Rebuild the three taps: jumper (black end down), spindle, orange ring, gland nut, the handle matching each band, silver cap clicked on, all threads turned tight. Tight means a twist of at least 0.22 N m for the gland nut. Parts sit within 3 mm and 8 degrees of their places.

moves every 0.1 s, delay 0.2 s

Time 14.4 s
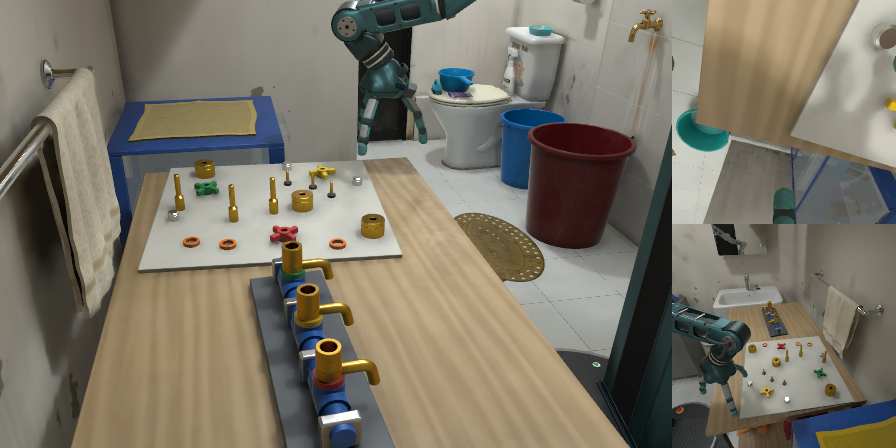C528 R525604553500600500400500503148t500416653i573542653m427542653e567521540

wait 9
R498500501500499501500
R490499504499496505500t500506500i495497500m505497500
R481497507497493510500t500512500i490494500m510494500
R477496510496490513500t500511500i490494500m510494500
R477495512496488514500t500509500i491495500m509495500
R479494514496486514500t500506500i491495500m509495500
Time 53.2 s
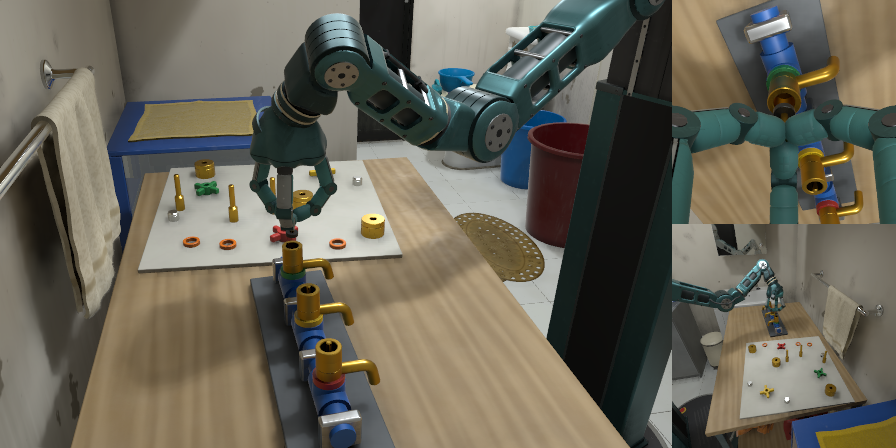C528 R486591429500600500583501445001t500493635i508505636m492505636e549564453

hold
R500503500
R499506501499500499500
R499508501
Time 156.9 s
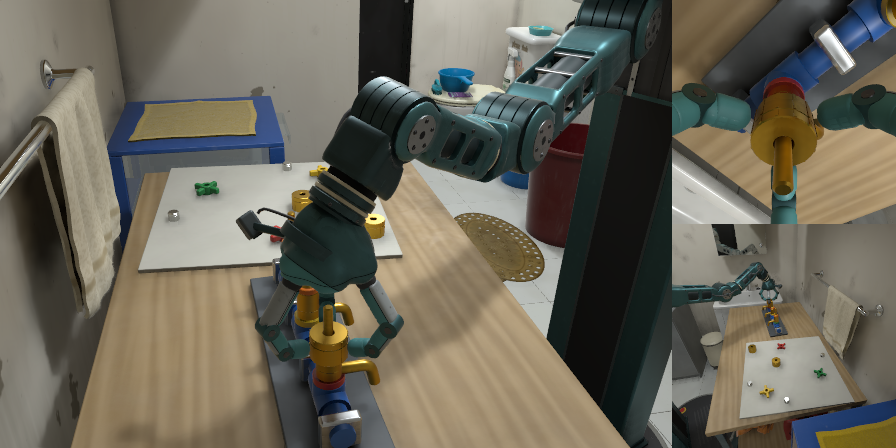C528 R499599376500600500581500559047t500468636i528516636m473516636e556560433

Rt500503500i497498500m503498500
Rt500504500i496497500m504498500
Rm504498500
Rt500505500i496497500m504498500
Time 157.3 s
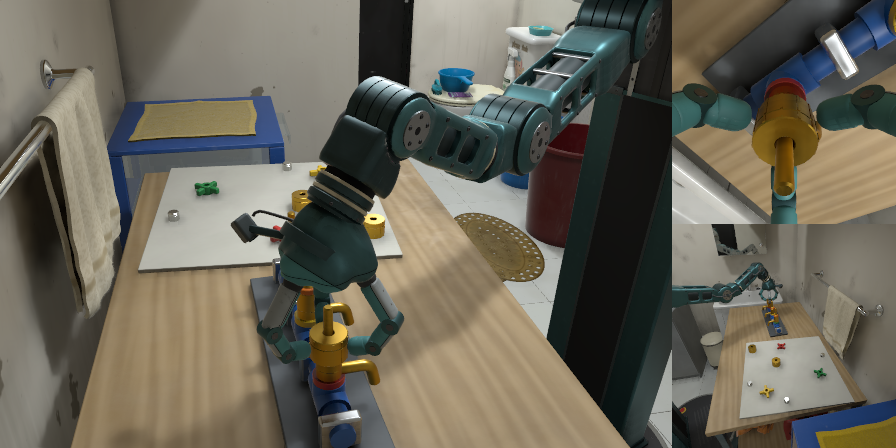C528 R499599375500600499579501561044t500470636i526515636m474515636e555561434

Ri496497500m502499500
Rt500504501i499500500m499500500
Rt500502498i494496496m507496496
Rt500511493i483490488m518489488
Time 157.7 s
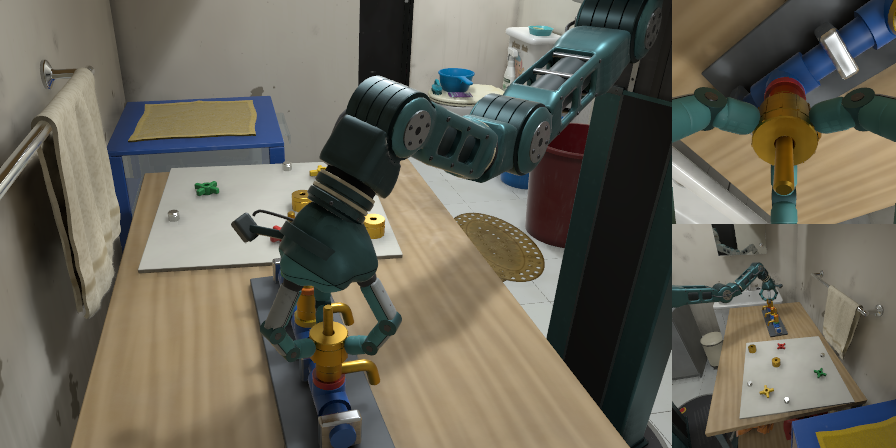C528 R499599375500600499579501561035t500475636i522513636m477513636e555561434

Rt500514490i478488483m522487483
Ri479488485m521488485
R500500500500504500500
R500500500501519500500t500514491i479488484m522487484
R500500500501533500500i478488484
R500500500500539500500t500515490i478487483m523487483
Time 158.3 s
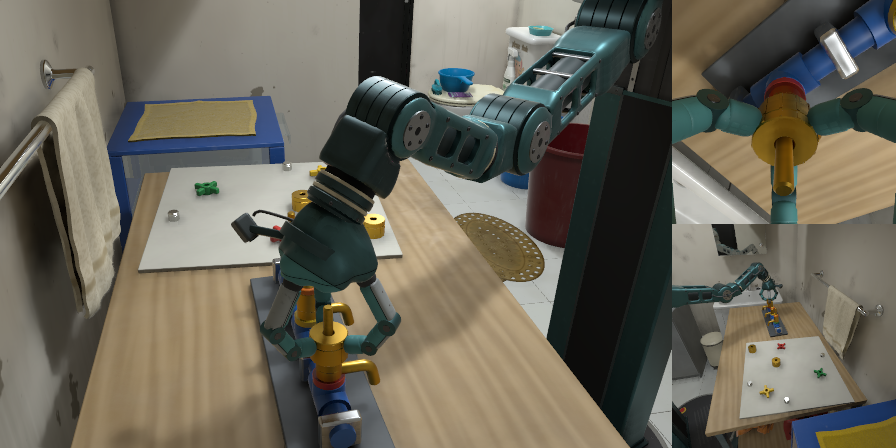C528 R499599375500600499581501559034t500476635i522513636m478513636e555561434

R500500500500538500500t500517489i475486480m525486480
R500500500500527500500t500519487i473485477m527484477
Rm528484476
R500500500500503500500i473485476
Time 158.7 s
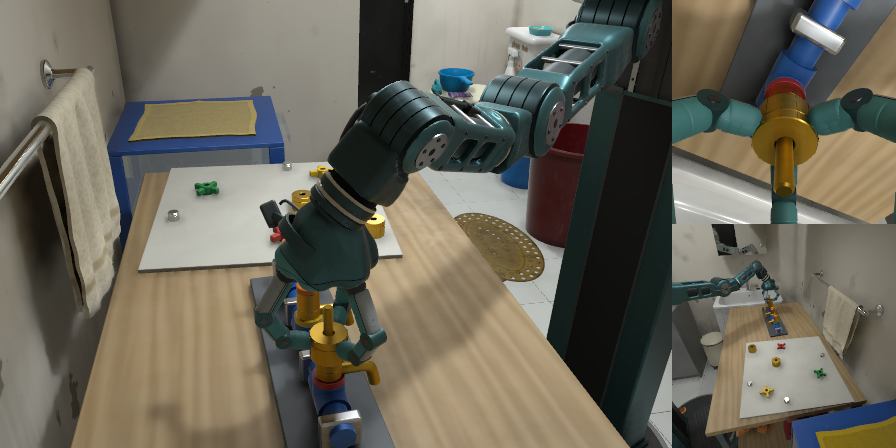C528 R499599376500600499599500514034t500476635i522513636m478513636e557552429

Rt500519486i473485476
Ri473485476
Rt500518488i475486479m526485479
R500499500t500508495i487493492m513492492
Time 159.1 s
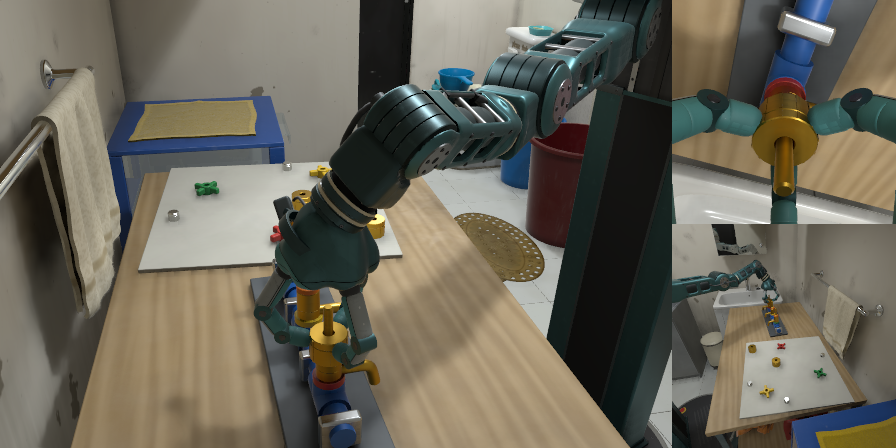C528 R499599376500600500600500503034t500475636i522513636m478513636e557547428

Rt500499500i499500500m501500500
Ri501500500m499500500
R500499500t500498500i502501500m498501500
Rt500498500i502501500m498501500
Rt500496500i503502500m497502500
R500500500500491500500t500495500i503502500m497502500
R500500500500478500500
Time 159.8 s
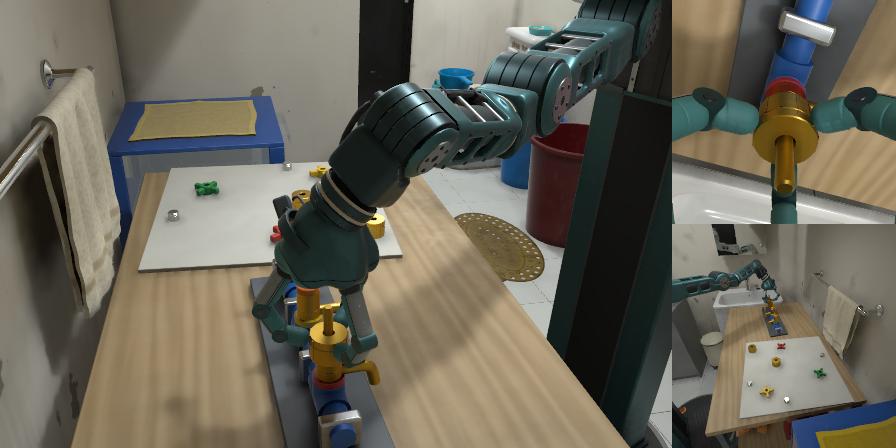C528 R499599376500600500600500503039t500473636i524514636m476514636e557547428

R500502501500469500500
R500501500500463500500t500499501
R500501501500462500500
R499500501500474500500
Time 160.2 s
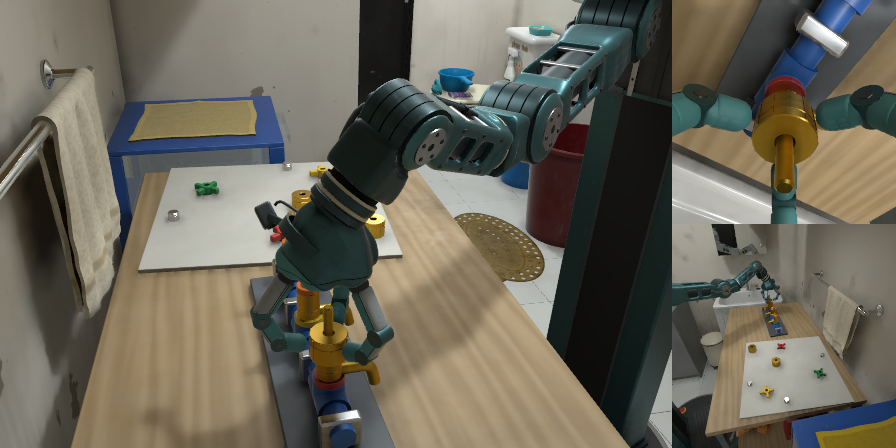C528 R499599375500600500594500534046t500469636i527515637m473516637e557556431

R499500500500489500500
hold
Rt500502500i498499500m502499500
Rt500504500i496497500m504497500
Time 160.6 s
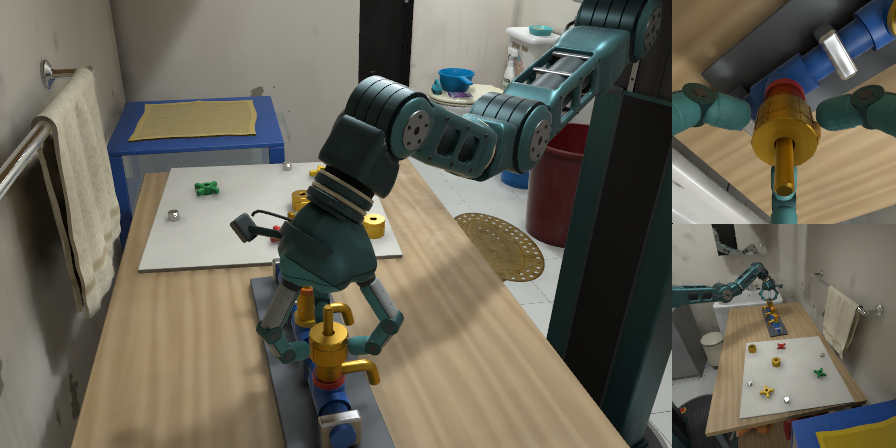C528 R499599375500600500579500561046t500468637i527516637m473516637e555561434

hold
Rt500506500i496497500m504497500
Ri499500500m500500499
Rt500504500m500500499
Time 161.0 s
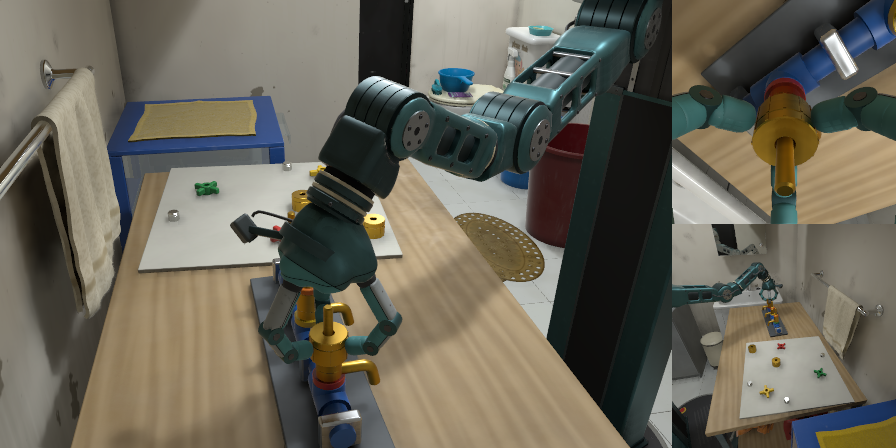C528 R499599375500600500579500561039t500472637i524514637m476514637e555561434

Rt500502498i494496497m506496497
Rt500510493i483490489m518490490
R501500501500503500500t500514490i477487483m523487484
R500500501500517500500i479488484m521488485
R500500500500533500500t500514491i479488484
R500500500500539500500t500515490i477487482m523487483
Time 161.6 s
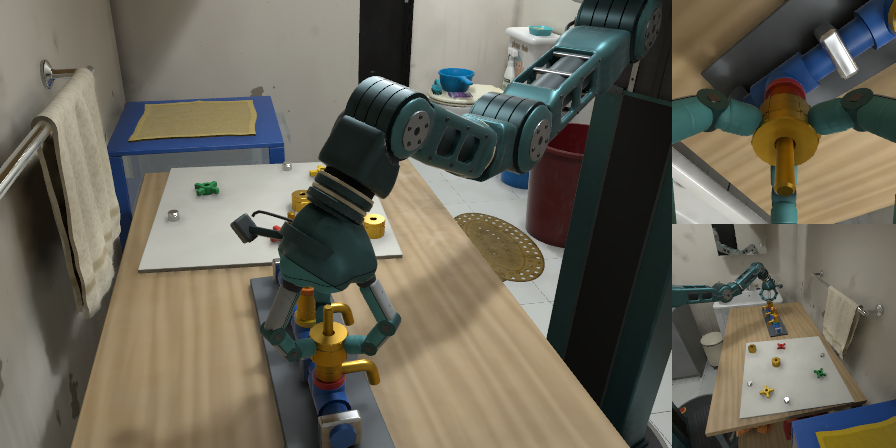C528 R499599375500600500580500560034t500475636i522513636m477513636e555561434

R501500500501538500500t500516489i476486480m524486481
R501500500501528500500t500518487i473485477m527485478
R500500500500514501500t500520487i472484476m528484477
hold
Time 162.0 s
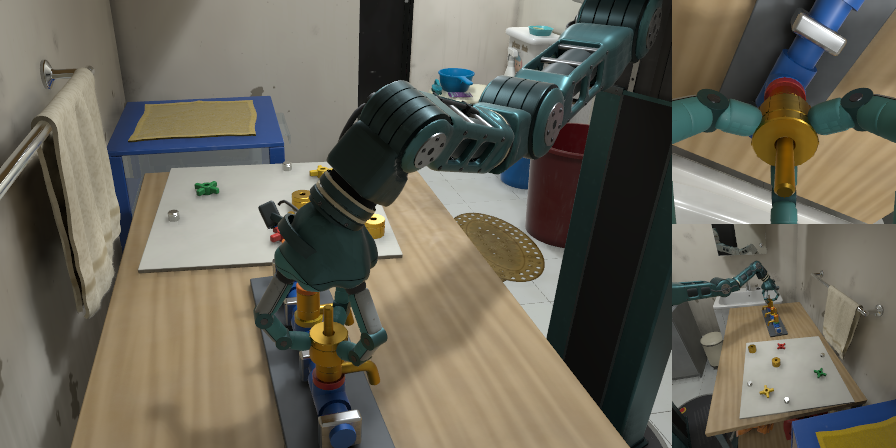C528 R499599376500600500600500510034t500476636i522513636m477513636e557548429

Rt500519486
R500500500
hold
Rt500514491i479488484m521488485
R500499500t500504498i493496497m507496497
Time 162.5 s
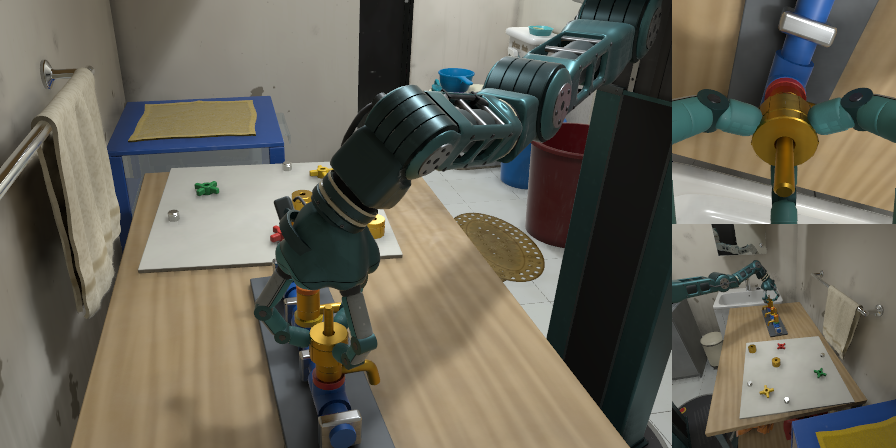C528 R499599376499600499600501503034t500476636i522513636m477513636e558548428

Rt500499500i500500501m500500501
Rt500498500i501501500m499501500
Rt500497500i501501499m498501500
Rt500497500i501501499m498501499
R500500500501497499500t500495500i504502499m496502499
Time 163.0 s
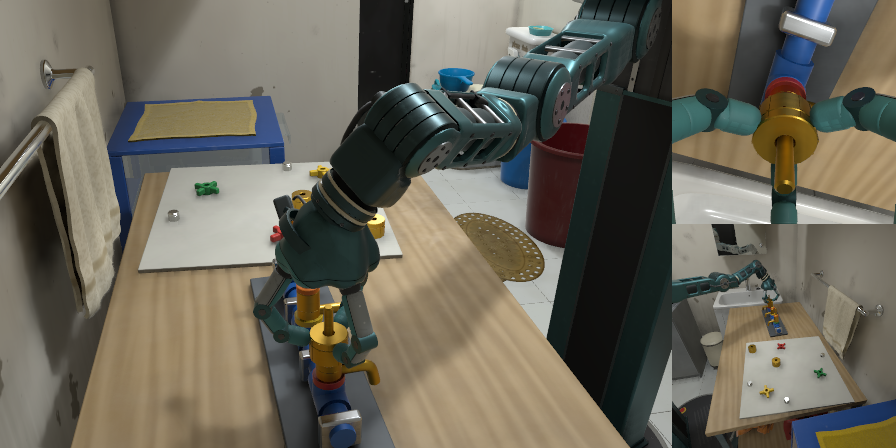C528 R499599376499600499600501503038t500474636i524514637m476514637e557548428

R500500500501486499500m496502500
R500500500500475500500m498501501
R500502501500467500500
R500501501500461500500
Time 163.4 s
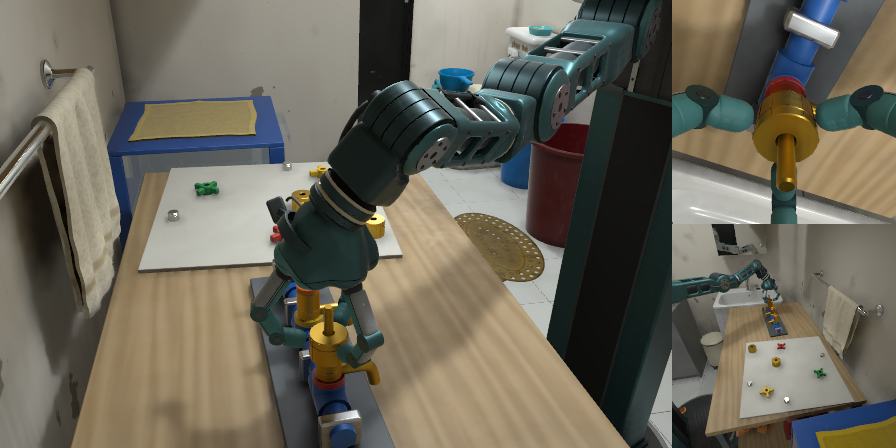C528 R499599375500600500599500516046t500470636i527516636m473516636e557549429

R499500501500465500500
R500500500499480500500
Ri499500500
hold
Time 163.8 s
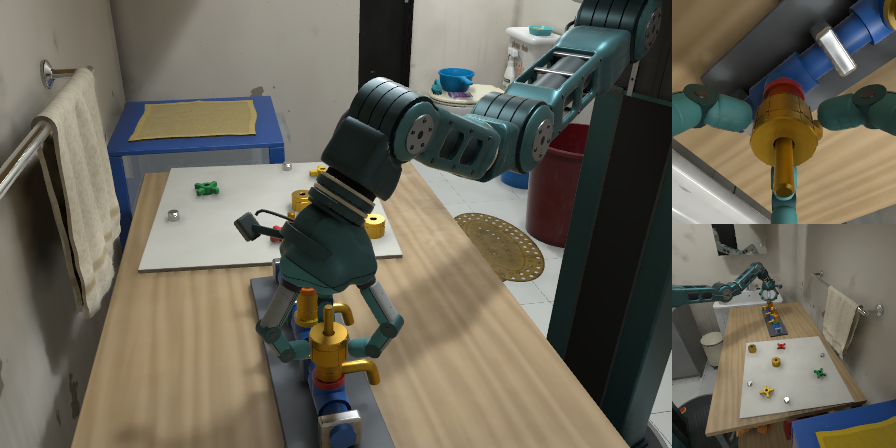C528 R499599376500600500580500560047t500469636i528516636m473516637e555560433

Rt500503500i496498500m505497499
hold
Rt500504501i496498501
Rt500504501i496498500m504497500
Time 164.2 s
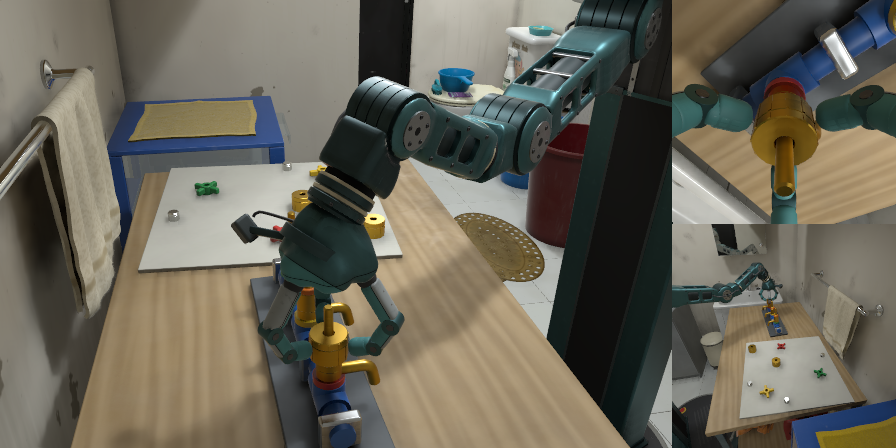C528 R499599375500600500579500561043t500470636i526515636m475515637e555561434

Rt500504500i496498500m499500500
Rt500499500i499499500m501500500
Rt500506496i489494493m511494493
Rt500513491i481489485m521488485
R500500500500508500500t500515491i479488484m522488484
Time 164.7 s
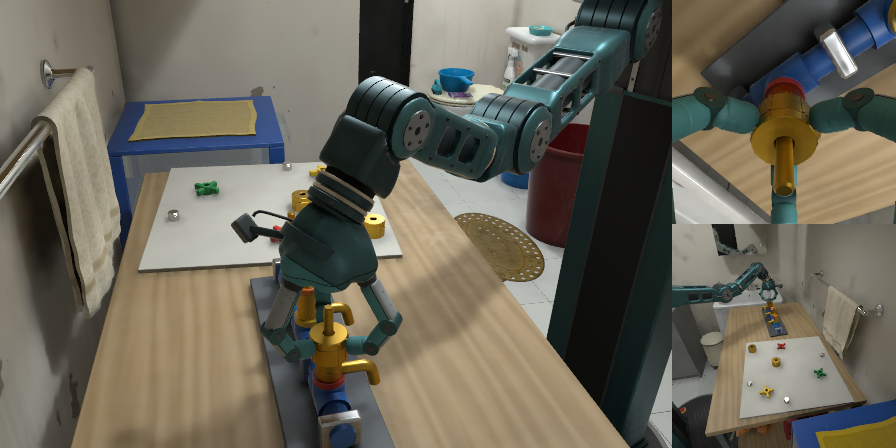C528 R499599376500600500579500561037t500473637i523513637m476514637e555561434

R499499500500524500500i480489485m520488485
R499499500500536500500i480489486
R500499500500539500500
R500499500500536500500t500516490i478487483m523487482
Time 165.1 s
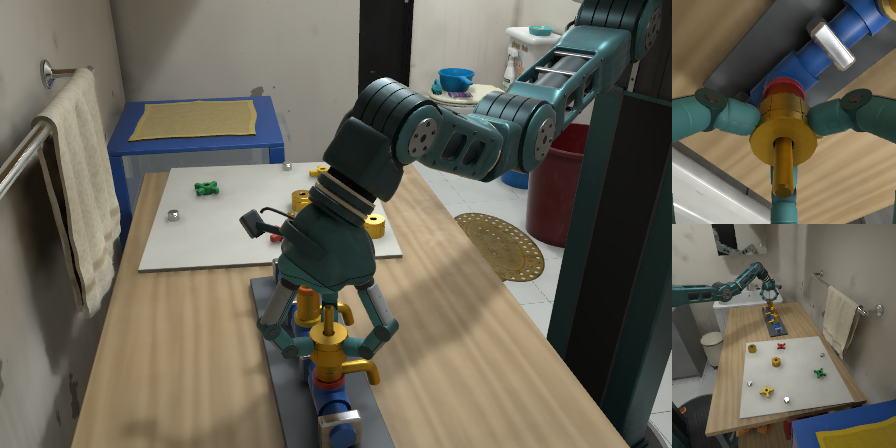C528 R500599376500600499590500543034t500475636i522512636m478513636e556560433

R499499500500523500500t500518488i476486480m525485479
Rt500520486i473485477m527484476
R499499500500502500500t500518488i475486480m525485479
Rt500520486i473485477m527484476
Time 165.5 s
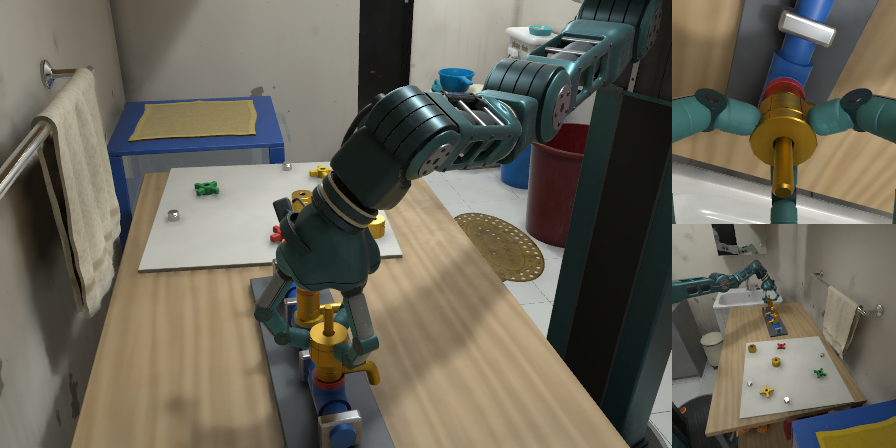C528 R500599376500600500600500504034t500475636i522512636m478513636e557549429

hold
Rt500516490i479488484m522487484
Rt500506497i492495496m508495496
R499498500t500499500i500500501m500500501
Rt500498500i501501500m499501500
Rt500497500i502501500m498501500
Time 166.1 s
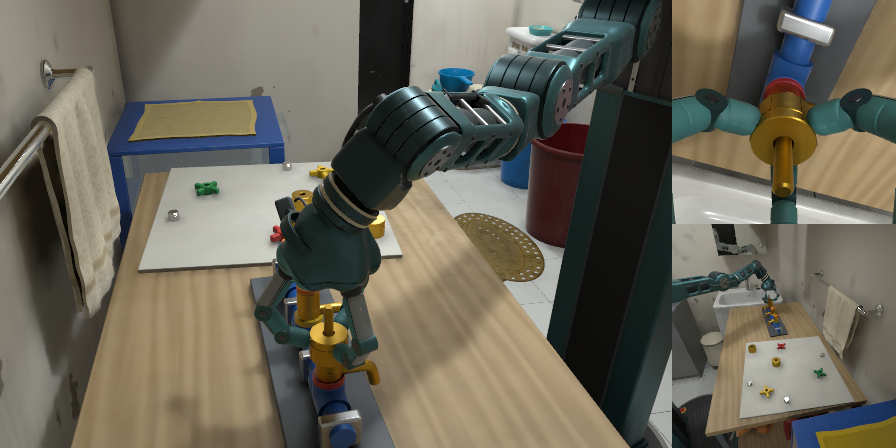C528 R500599376499600500600501503034t500475636i522513636m478513636e558547428

Rt500497500i502501499m498501499
R500500500500498499500t500496500i504502499m497502499
R500500500500487499500m496502499
R500501500500475500500m498501500
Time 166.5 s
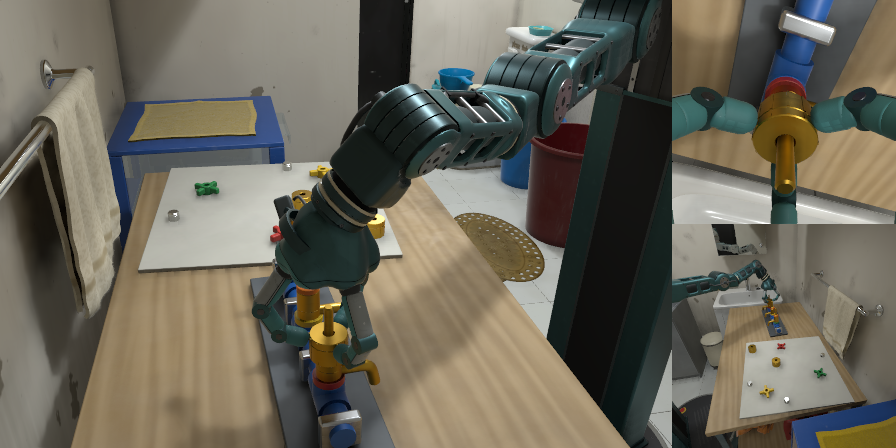C528 R499599376500600500600500503040t500472636i524514637m475514637e557547428

R500502501500466500500
R500501501500461500500t500499501
R500500501500464500500
R500500500500479500500
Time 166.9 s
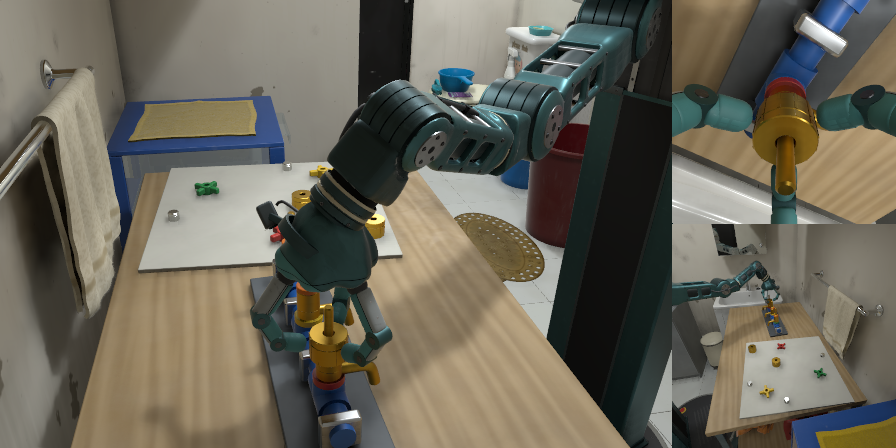C528 R499599375500600500592500538046t500469636i527516636m473516636e556559432

R500500500500493500500
R500500500
Rt500504499i497498500m504498500
R500500500t500504499i496498500
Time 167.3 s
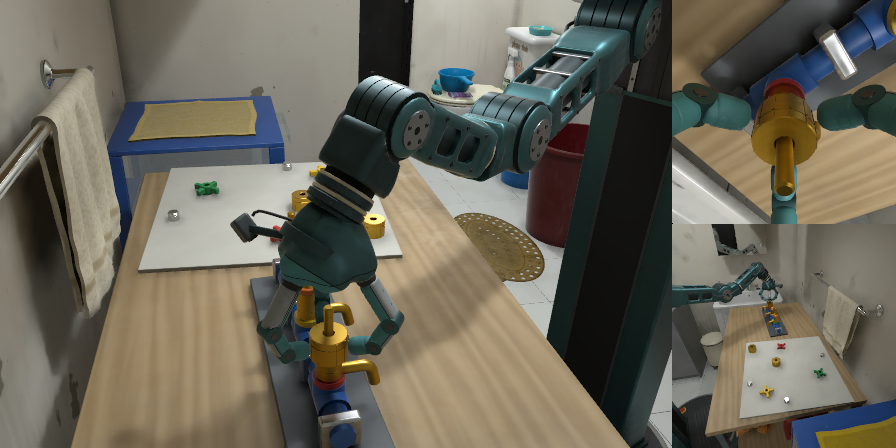C528 R499599376500600500579500561047t500468637i527516636m473516636e555561434

Rt500504500m504498500
Rt500504500i496498500m504498500
Rt500504500i496498500m499500500
Ri496498500
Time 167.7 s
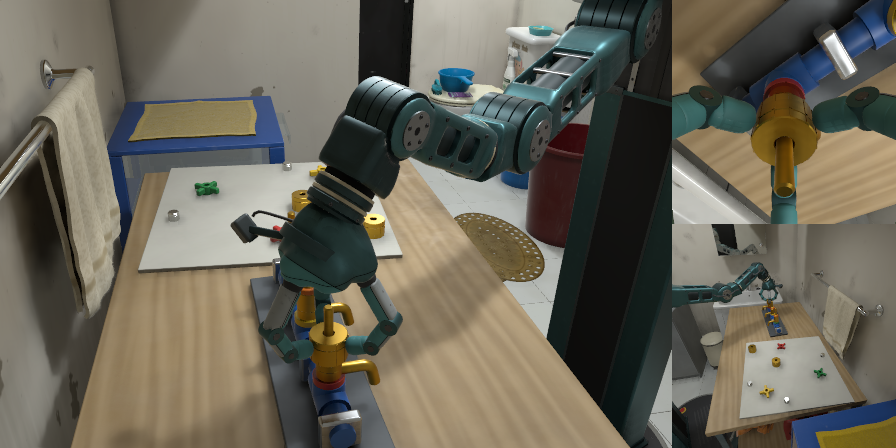C528 R499599376500600500579500561039t500472636i524514636m476514636e555561434

Rt500501499i497498498m504498498
Rt500508495i488493492m515491491
Rt500512492i483490487m520488486
Rt500514491i481489486m521488485
R500499500500506500500
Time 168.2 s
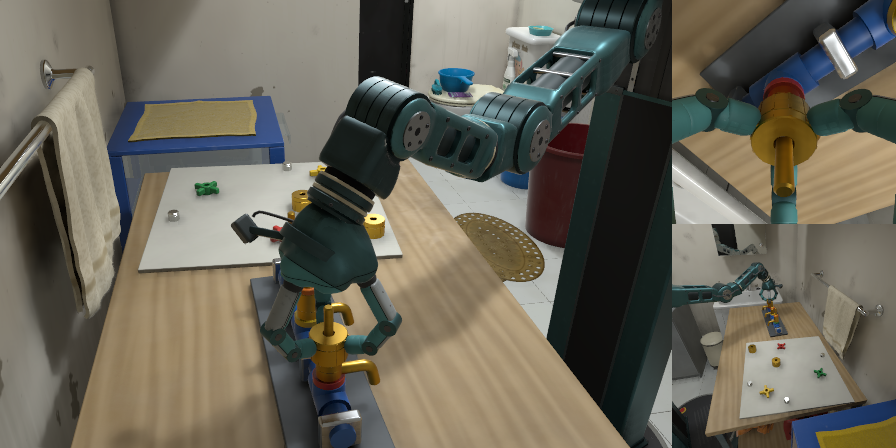C528 R499599376500600500579500561034t500475636i522512636m478513636e555561434

R500500500500522500500m520488486
R500500500500536500500t500516490i478487483m523487483
R500499500499540500500t500518488i476486480m525486480
R500499500499537500500t500520487i473485477m527484477
